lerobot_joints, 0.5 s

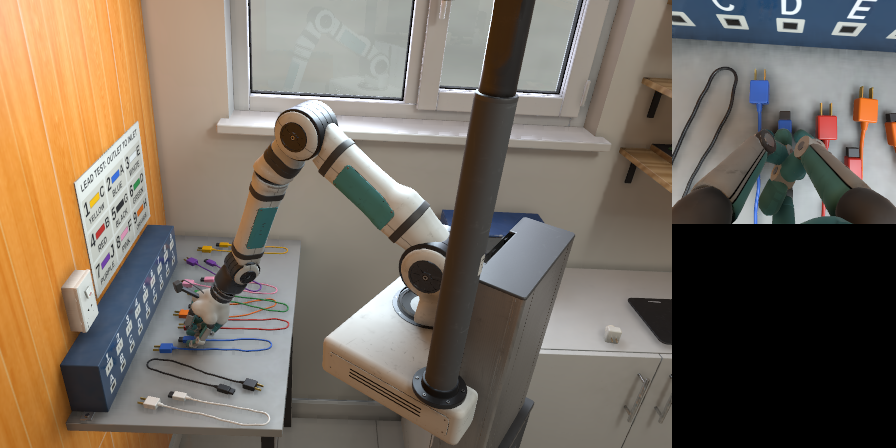R joints -10 49 113 121 20 -6, 615 172 21, 41 37 -84, -12 -89 -45, 18, tips 0 23 110, -21 10 84, 12 16 147, 4 -6 129, -20 -6 147. Torso joints 792. Base. Camera -285 825 944, 51 -71 -48, -80 -60 5
{"j1.pos": -10.0, "j2.pos": 48.7, "j3.pos": 112.6, "j4.pos": 121.2, "j5.pos": 19.8, "j6.pos": -5.8, "grip.pos": 11, "thumb_x.pos": 0.0, "thumb_y.pos": 22.9, "thumb_z.pos": 110.3, "index_x.pos": -20.9, "index_y.pos": 9.9, "index_z.pos": 84.1, "middle_x.pos": 11.9, "middle_y.pos": 16.5, "middle_z.pos": 146.7, "ring_x.pos": 3.5, "ring_y.pos": -6.3, "ring_z.pos": 129.5, "little_x.pos": -19.7, "little_y.pos": -6.4, "little_z.pos": 146.8, "t1.pos": 791.9, "forward.pos": 0.0, "left.pos": 0.0, "turn_left.pos": 0.0}

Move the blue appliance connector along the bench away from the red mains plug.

{"j1.pos": -10.0, "j2.pos": 49.0, "j3.pos": 112.5, "j4.pos": 121.6, "j5.pos": 19.9, "j6.pos": -6.3, "grip.pos": 16, "thumb_x.pos": 0.0, "thumb_y.pos": 28.2, "thumb_z.pos": 100.4, "index_x.pos": -19.5, "index_y.pos": 6.9, "index_z.pos": 93.6, "middle_x.pos": 11.9, "middle_y.pos": 16.3, "middle_z.pos": 146.8, "ring_x.pos": 8.5, "ring_y.pos": -11.0, "ring_z.pos": 123.0, "little_x.pos": -19.7, "little_y.pos": -6.3, "little_z.pos": 146.8, "t1.pos": 791.9, "forward.pos": -0.2, "left.pos": 0.0, "turn_left.pos": 0.0}
